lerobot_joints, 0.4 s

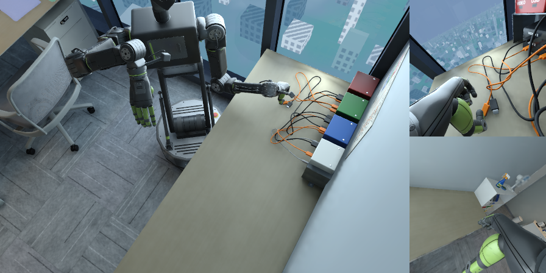R joints 123 19 -77 79 -96 101 -121, 501 -50 526, 0 0 -100, 100 0 0, 96, tips 15 -12 123, 21 106 124, 4 106 125, -13 107 122, -28 104 102. L joints 12 -1 49 112 -51 -103 83, 229 549 42, 12 20 -97, 83 -56 -1, 17, tips 17 -25 106, 17 -70 108, 6 -44 74, -10 -40 66, -21 -39 60. Torso joints 474. Base. Camera 1136 160 1526, -45 -3 -89, 10 99 -8
{"right_j1.pos": 122.7, "right_j2.pos": 19.0, "right_j3.pos": -76.9, "right_j4.pos": 79.5, "right_j5.pos": -96.2, "right_j6.pos": 100.7, "right_j7.pos": -120.6, "right_grip.pos": 100, "right_thumb_x.pos": 15.0, "right_thumb_y.pos": -12.0, "right_thumb_z.pos": 123.1, "right_index_x.pos": 21.1, "right_index_y.pos": 105.7, "right_index_z.pos": 124.2, "right_middle_x.pos": 4.0, "right_middle_y.pos": 106.3, "right_middle_z.pos": 125.3, "right_ring_x.pos": -12.5, "right_ring_y.pos": 106.7, "right_ring_z.pos": 121.6, "right_little_x.pos": -28.2, "right_little_y.pos": 104.4, "right_little_z.pos": 102.2, "left_j1.pos": 12.1, "left_j2.pos": -1.1, "left_j3.pos": 48.5, "left_j4.pos": 111.7, "left_j5.pos": -50.7, "left_j6.pos": -103.2, "left_j7.pos": 82.6, "left_grip.pos": 18, "left_thumb_x.pos": 16.9, "left_thumb_y.pos": -24.6, "left_thumb_z.pos": 106.5, "left_index_x.pos": 17.0, "left_index_y.pos": -70.0, "left_index_z.pos": 107.8, "left_middle_x.pos": 6.0, "left_middle_y.pos": -43.6, "left_middle_z.pos": 74.0, "left_ring_x.pos": -9.6, "left_ring_y.pos": -40.3, "left_ring_z.pos": 65.9, "left_little_x.pos": -21.0, "left_little_y.pos": -38.8, "left_little_z.pos": 60.0, "t1.pos": 474.2, "forward.pos": 0.0, "left.pos": 0.0, "turn_left.pos": 0.0}

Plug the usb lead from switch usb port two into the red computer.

{"right_j1.pos": 122.8, "right_j2.pos": 18.9, "right_j3.pos": -76.9, "right_j4.pos": 79.3, "right_j5.pos": -96.2, "right_j6.pos": 100.7, "right_j7.pos": -120.7, "right_grip.pos": 100, "right_thumb_x.pos": 14.9, "right_thumb_y.pos": -12.0, "right_thumb_z.pos": 123.1, "right_index_x.pos": 21.1, "right_index_y.pos": 105.6, "right_index_z.pos": 124.3, "right_middle_x.pos": 3.9, "right_middle_y.pos": 106.3, "right_middle_z.pos": 125.3, "right_ring_x.pos": -12.6, "right_ring_y.pos": 106.7, "right_ring_z.pos": 121.6, "right_little_x.pos": -28.2, "right_little_y.pos": 104.3, "right_little_z.pos": 102.2, "left_j1.pos": 9.9, "left_j2.pos": -1.8, "left_j3.pos": 48.6, "left_j4.pos": 109.9, "left_j5.pos": -48.9, "left_j6.pos": -101.2, "left_j7.pos": 85.6, "left_grip.pos": 18, "left_thumb_x.pos": 16.9, "left_thumb_y.pos": -24.5, "left_thumb_z.pos": 106.5, "left_index_x.pos": 16.5, "left_index_y.pos": -70.7, "left_index_z.pos": 108.1, "left_middle_x.pos": 6.5, "left_middle_y.pos": -43.8, "left_middle_z.pos": 74.1, "left_ring_x.pos": -9.7, "left_ring_y.pos": -40.3, "left_ring_z.pos": 65.0, "left_little_x.pos": -20.8, "left_little_y.pos": -38.8, "left_little_z.pos": 60.0, "t1.pos": 473.7, "forward.pos": -0.1, "left.pos": 0.1, "turn_left.pos": 0.0}
